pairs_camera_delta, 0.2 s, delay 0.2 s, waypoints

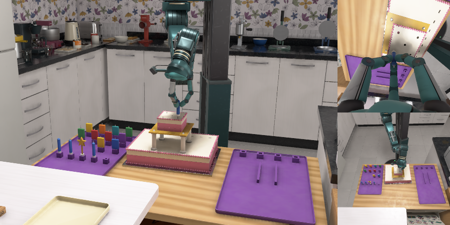R 34 -35 1497, -1 96 30, 52 -25 82, 7, tips 0 -11 151, 10 6 152, -10 6 151. Base. Camera 653, 1 -96 -29

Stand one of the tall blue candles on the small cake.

position x=+0 y=+0 z=+0 rotation rx=-0.3 ry=+0.1 rz=-0.4 grip=-7 thumb thumb_x=+0 thumb_y=+8 thumb_z=-4 index index_x=-11 index_y=-7 index_z=-7 middle middle_x=+11 middle_y=-6 middle_z=-6 | base forward=+0 left=+0 turn_left=+0.0
